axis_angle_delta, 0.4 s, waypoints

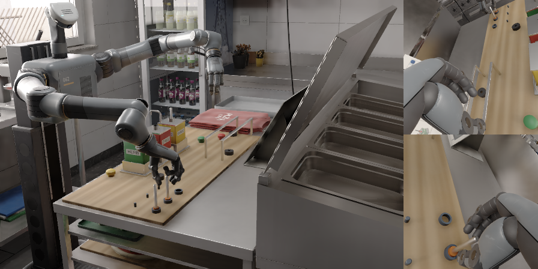R 728 -335 87, 0 1 -100, 66 75 0, 26, tips 17 25 124, 25 68 125, 6 68 125, -13 40 67. L 624 254 241, -1 0 -100, -57 82 0, 36, tips 17 -21 124, 26 -73 124, 6 -73 124, -13 -40 67. Base. Camera 1389 -1451 649, -41 86 -31, 90 43 -2

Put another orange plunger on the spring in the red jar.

right position: 0.0 0.0 -0.8; rotation: -0.62 -0.58 -0.53 0.1; thumb: 0.0 0.0 0.0; index: 0.0 0.0 0.0; middle: 0.0 0.0 0.0; ring: 0.0 0.0 0.1
left position: 0.0 0.0 0.0; gripper: 3.6; thumb: 0.0 0.0 0.0; index: 0.0 0.0 0.0; middle: 0.0 0.0 0.0; ring: 0.0 0.0 0.0
